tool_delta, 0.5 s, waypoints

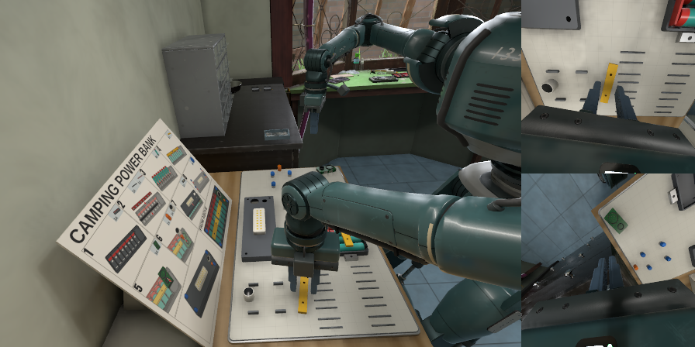R 153 362 856, 0 100 0, -32 0 -95, 6. L 57 462 350, 0 100 1, 98 0 -18, 27. Base. Camera 499, -3 52 85, 100 5 0

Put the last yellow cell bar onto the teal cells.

R500500500500500500502 L500501515500499500500
